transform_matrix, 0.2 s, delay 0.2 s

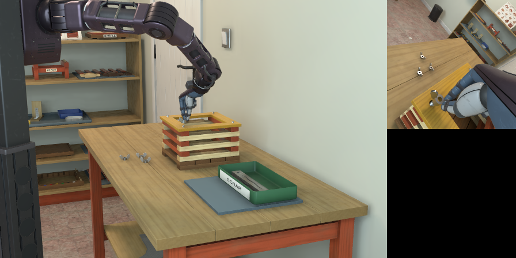R 375 -386 181, -1 5 -100, 28 96 5, 0, tips 13 34 105, 14 46 106, 5 37 56, -8 35 50, -18 33 45. Base. Camera -1029 -1426 544, 79 57 -23, 58 -81 -1
matrix: -0.960 0.279 -0.015 0.375 0.278 0.959 0.052 -0.386 0.029 0.046 -0.999 0.181; gripper: 0.000; thumb: 0.013 0.034 0.105; index: 0.014 0.046 0.106; middle: 0.005 0.037 0.056; ring: -0.008 0.035 0.050; little: -0.018 0.033 0.045
base: 0.000 0.000 0.000

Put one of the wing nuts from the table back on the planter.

matrix: -0.958 0.287 -0.017 0.376 0.286 0.957 0.047 -0.386 0.029 0.040 -0.999 0.171; thumb: 0.013 0.040 0.102; index: 0.015 0.039 0.104; middle: 0.005 0.037 0.057
